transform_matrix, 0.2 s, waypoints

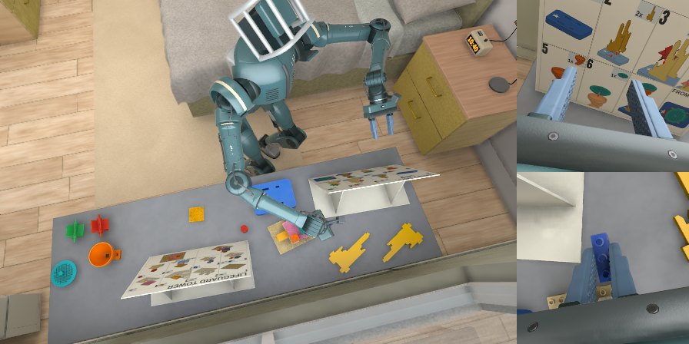R 621 -263 77, 18 43 -89, 92 -39 0, 14. L 553 114 259, 71 -41 -57, -50 -87 1, 55. Base. Camera 585 -601 1256, -26 25 -93, 73 69 -2
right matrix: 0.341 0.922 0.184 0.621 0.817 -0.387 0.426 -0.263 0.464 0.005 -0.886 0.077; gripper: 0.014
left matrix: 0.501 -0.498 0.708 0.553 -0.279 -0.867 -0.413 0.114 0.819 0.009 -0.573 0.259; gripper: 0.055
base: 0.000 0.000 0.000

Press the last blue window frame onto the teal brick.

right matrix: 0.335 0.925 0.178 0.605 0.816 -0.379 0.436 -0.288 0.471 -0.001 -0.882 0.110; gripper: 0.000
left matrix: 0.501 -0.498 0.708 0.553 -0.279 -0.867 -0.412 0.114 0.819 0.009 -0.573 0.259
